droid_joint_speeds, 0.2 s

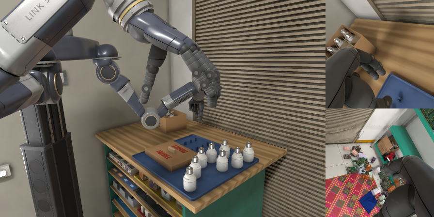R joints 67 94 -48 94 80 -98 23, 482 -344 435, 0 0 -100, 100 0 0, 96, tips 15 -12 123, 21 106 124, 4 106 125, -13 107 122, -28 104 102. L joints 24 41 -7 78 -36 -110 73, 480 475 155, 4 3 -100, 28 -96 -2, 37, tips 15 -21 124, 24 -73 126, 6 -73 125, -10 -40 66, -22 -39 60. Torso joints 670. Base. Camera 539 -701 510, -22 94 -25, 98 21 -4

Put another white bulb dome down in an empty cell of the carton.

[0.00, 0.00, 0.00, 0.00, 0.00, 0.00, 0.00, 0.00, 0.000, 0.000, 0.000, 0.000, 0.000, 0.000, 0.000, 0.000, 0.000, 0.000, 0.000, 0.000, 0.000, 0.000, 0.000, -0.41, 0.10, -0.12, -0.15, 0.08, -0.03, 0.09, 0.61, 0.000, 0.000, 0.000, 0.000, 0.000, 0.000, 0.000, 0.000, 0.000, 0.000, 0.000, 0.000, 0.000, 0.000, 0.000, 0.000, 0.000, 0.000, 0.00]
